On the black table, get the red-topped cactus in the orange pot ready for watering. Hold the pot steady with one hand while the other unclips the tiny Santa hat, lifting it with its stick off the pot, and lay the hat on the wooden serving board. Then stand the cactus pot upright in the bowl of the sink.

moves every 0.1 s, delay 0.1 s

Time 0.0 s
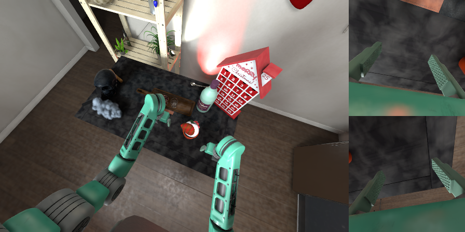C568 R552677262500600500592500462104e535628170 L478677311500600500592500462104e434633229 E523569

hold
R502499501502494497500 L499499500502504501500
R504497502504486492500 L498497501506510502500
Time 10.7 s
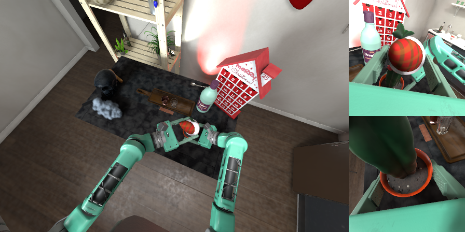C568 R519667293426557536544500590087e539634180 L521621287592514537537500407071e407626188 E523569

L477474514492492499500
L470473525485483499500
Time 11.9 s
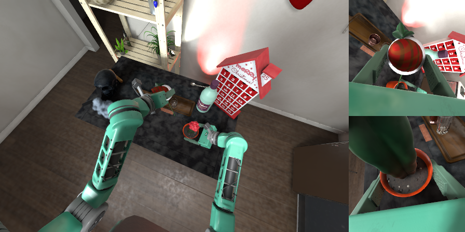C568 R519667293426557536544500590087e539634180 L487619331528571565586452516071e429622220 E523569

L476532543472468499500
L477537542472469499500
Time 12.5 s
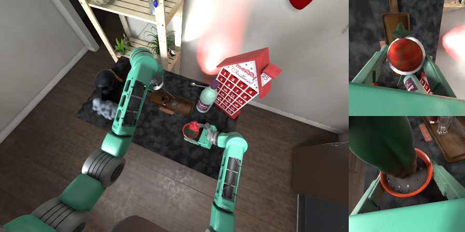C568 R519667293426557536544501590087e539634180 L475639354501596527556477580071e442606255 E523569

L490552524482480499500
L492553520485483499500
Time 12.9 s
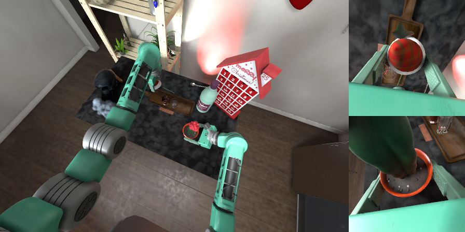C568 R519667293426557536544501590087e539634180 L471660364497600503532498595071e444595273 E523569

L499546505
L500540501500500500500
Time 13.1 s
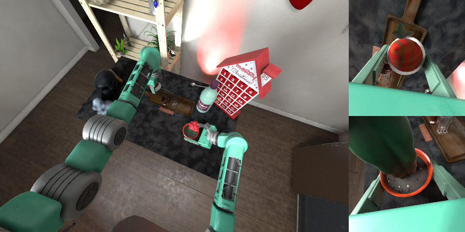C568 R519667293426557536544500590087e539634180 L470671366497600500529501596071e445595276 E523569

L501529500
L501521499
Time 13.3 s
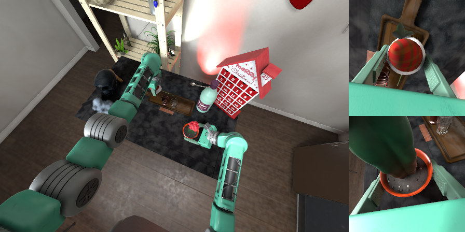C568 R519667293426557536544500590087e539634180 L470676366497600500529501596071e445595277 E523569

L501513499
hold
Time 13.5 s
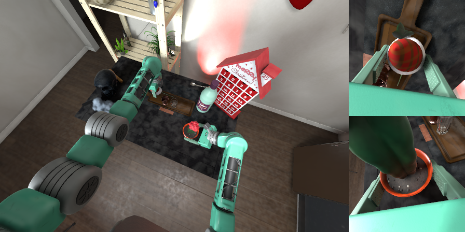C568 R519667293426557536544500590087e539634180 L470680366497600500529501596071e445596277 E523569

hold
hold
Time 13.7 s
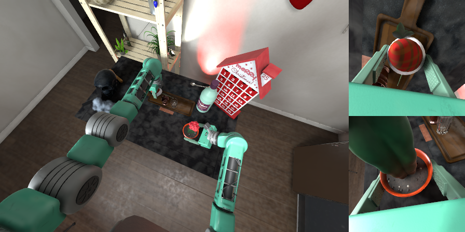C568 R519667293426557536544501590087e539634180 L470681365497600500529500596071e445596277 E523569

hold
L500501500
L500503500
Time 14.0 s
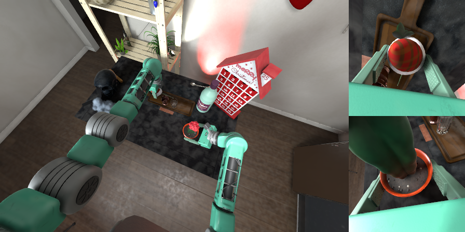C568 R519667293426557536544501590087e539634180 L470681365497600500529500596071e445596277 E523569

L500504500
L500505500
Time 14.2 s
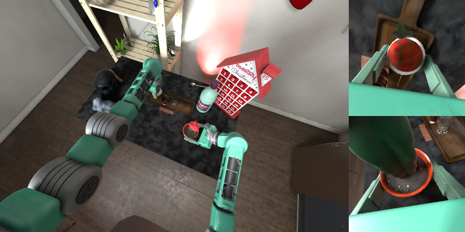C568 R519667293426557536544501590087e539634180 L470682365497600500529500596071e445596277 E523569

L500505500
L500506500
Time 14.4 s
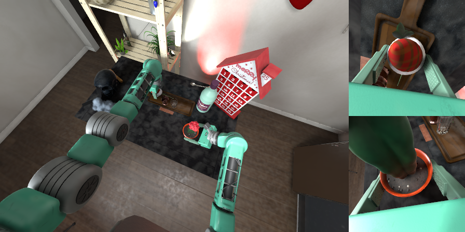C568 R519667293426557536544501590087e539634180 L470683365498600500529500596071e445596277 E523569

L500506500
L500506500
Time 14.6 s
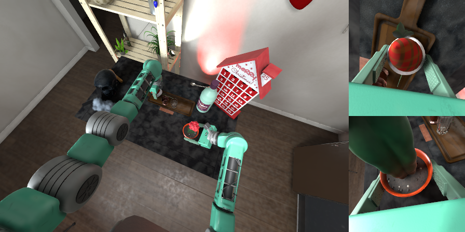C568 R519667293426557536544500590087e539634180 L470683366498600500529501596071e445595278 E523569

L500500500
hold
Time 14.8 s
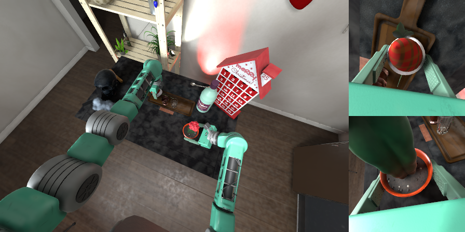C568 R519667293426557536544500590087e539634180 L470683366497600500529501596071e445595278 E523569

hold
hold
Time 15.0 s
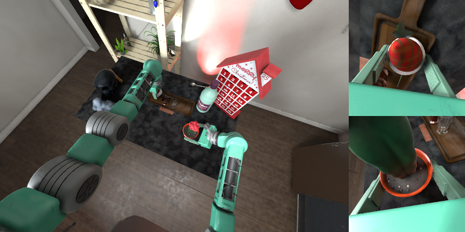C568 R519667293426557536544501590087e539634180 L470683365497600500529500596071e445595278 E523569

hold
hold
L500500500500500500518
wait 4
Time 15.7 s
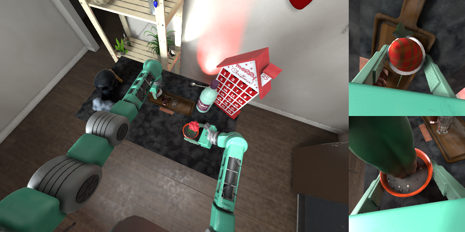C568 R519667293426557536544501590087e539634180 L470683365497600500529500596073e445595278 E523569

hold
hold
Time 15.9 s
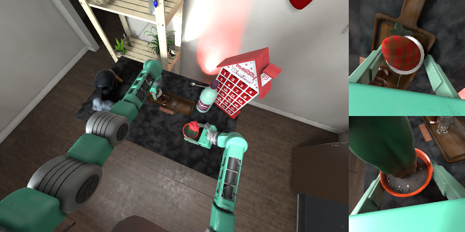C568 R519667293426557536544501590087e539634180 L470683365497600500529500596089e445595278 E523569

hold
R500498500 L500494500
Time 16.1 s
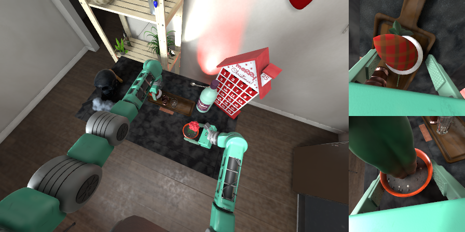C568 R519667293426557536544501590087e539634180 L470683365497600500529501596090e445595278 E523569

R500495500 L501484499
R500489500 L503470498
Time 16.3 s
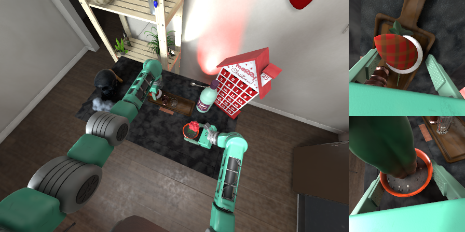C568 R519666293426557536544501590087e539634180 L470679365497600500529500596090e445596277 E523569

R501483501 L506458496
R501477501 L509450490501500499500
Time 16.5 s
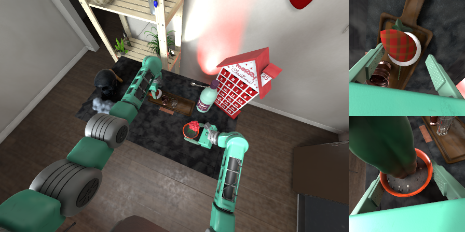C568 R519663293426557536544500590087e539634180 L471672365498600501529500596090e445596275 E523569

R502471500 L512448482502500498500
R502470499 L516458471504501496500e495519465
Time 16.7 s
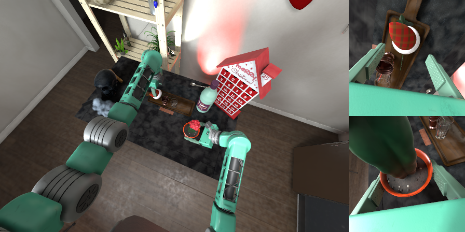C568 R520658293426557536544500590087e539634181 L473662361499600503529498596090e445596270 E523569

R503472498 L519473462507502493500e493533455
R503474497 L520488453508502492500e489539446
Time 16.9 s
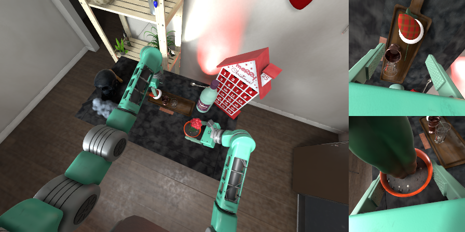C568 R520652293426557536544500590087e539634181 L477655354503600508530492595090e443603261 E523569

R503479496 L518499450508502491500e486536442
R503482497500501500500 L517506449509502491500e483532439
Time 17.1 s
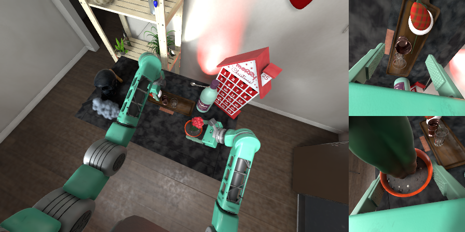C568 R521647292426557536544500590087e539634182 L481654344510599514531484594090e440610249 E523569

R503484496 L514510447510503490500e478529435
R503483496 L513510444510503490500e474525433
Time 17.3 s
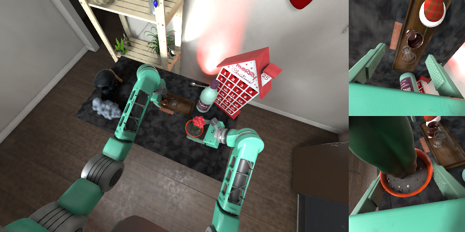C568 R521644291427558536545500589087e539633182 L484655333516596521531475592090e436616236 E523569

R503484496 L510507448509502490500e473518437
R502483498e501499501 L507502454508502492500e474511445
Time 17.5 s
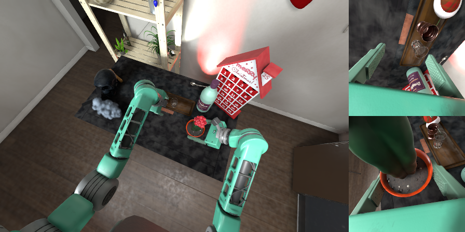C568 R522641290427558536545501589087e540633182 L486656322523593527531466589090e431620223 E523569

R501485499e500496501 L504499465506502494500
R500488500 L502499476503501496500
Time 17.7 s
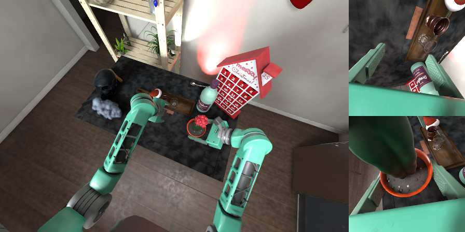C568 R522638290427558536545501589087e540633182 L487657313529590532530460586090e426621214 E523569

R500492501 L501499488501500498500
hold
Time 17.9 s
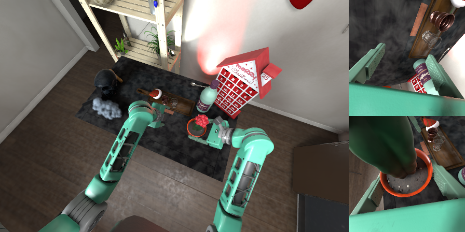C568 R522637290427558536545501589087e540633183 L487657311529590533530459586090e424621210 E523569

L500500500
hold
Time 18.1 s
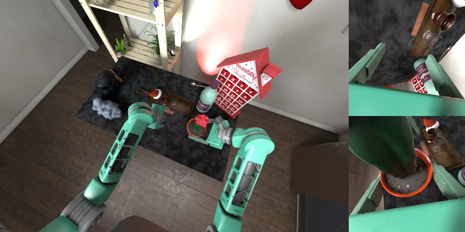C568 R522637290427558536545501589087e540633183 L487657311529590532529459586090e424621210 E523569

hold
E493498
E473492
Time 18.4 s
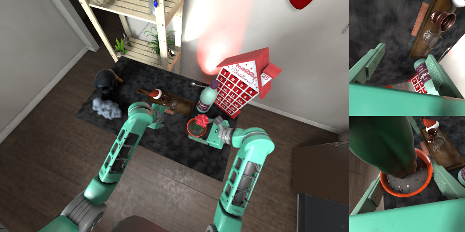C568 R522637290427558536544501590087e540633183 L487657311529590532529459587090e424621210 E522569

E445484
E413474
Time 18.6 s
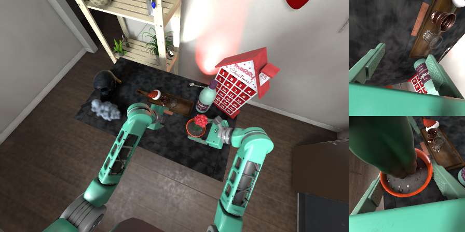C567 R519637291425558532540501592087e543633185 L483657310527590534525459588090e426621206 E519568

R500499500500501501500 E384466
E361459
